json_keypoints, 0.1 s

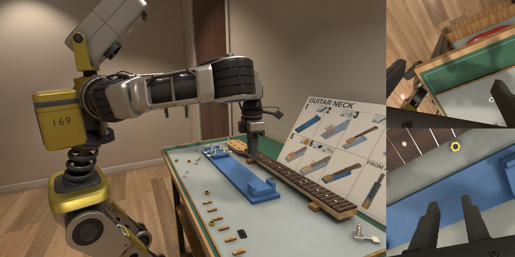R 464 -292 111, -1 0 -100, -50 -87 0, 29. L 483 280 164, 0 0 -100, 60 -80 0, 110. Base. Camera -76 -794 402, 51 82 -26, 84 -54 -8
{"right": {"points": [464.4, -292.3, 231.1, 476.0, -270.9, 111.0, 451.6, -313.3, 111.1]}, "left": {"points": [482.7, 279.7, 284.1, 522.3, 227.6, 164.3, 444.1, 331.5, 163.9]}, "base": [0.0, 0.0, 0.000]}

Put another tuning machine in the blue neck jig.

{"right": {"points": [462.3, -344.8, 229.0, 475.6, -325.0, 108.9, 448.0, -365.3, 109.1]}, "left": {"points": [482.8, 279.6, 284.1, 522.4, 227.7, 164.3, 444.3, 331.6, 164.0]}, "base": [0.0, -0.1, 0.000]}
